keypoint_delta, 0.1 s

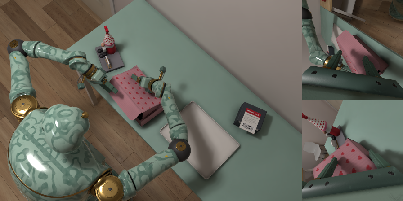R -32 1339 669, -46 64 61, 85 52 9, 97. L -174 1262 566, 66 64 -39, -51 77 40, 64. Base. Camera 1439, 1 93 38, 100 -1 0

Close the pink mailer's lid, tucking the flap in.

R499501500504504500497498500 L519514488502498494491496484 B500500500
